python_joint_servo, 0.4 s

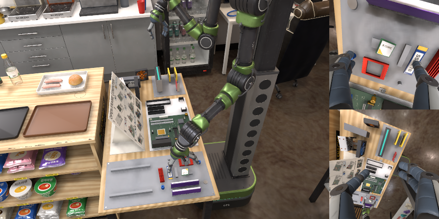R joints 27 -2 142 32 -109 148, 392 -316 405, 0 0 -100, -91 -41 0, 65, tips 0 -42 145, 12 40 146, -12 40 146. L joints 33 -11 85 17 -46 148, 355 383 28, -15 -3 -99, 97 18 -15, 126, tips 0 75 145, 12 -74 147, -12 -74 146. Torso joints 828. Base. Camera 487 1142 1068, -6 -75 -65, -99 11 -4
right.servo_j([0.466, -0.030, 2.475, 0.555, -1.902, 2.587])
right.gripper.move(0.065)
right.move_thumb(0.000, -0.042, 0.145)
right.move_index(0.012, 0.040, 0.146)
right.move_middle(-0.012, 0.040, 0.146)
left.servo_j([0.583, -0.187, 1.477, 0.292, -0.804, 2.588])
left.gripper.move(0.126)
left.move_thumb(0.000, 0.075, 0.145)
left.move_index(0.012, -0.074, 0.147)
left.move_middle(-0.012, -0.074, 0.146)
torso.move(0.828)
base.move(0.000, 0.000, 0.000)

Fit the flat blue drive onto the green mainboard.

right.move_index(0.012, 0.041, 0.147)
right.move_middle(-0.012, 0.041, 0.147)
left.servo_j([0.530, -0.182, 1.470, 0.259, -0.793, 2.657])
left.move_index(0.012, -0.074, 0.146)
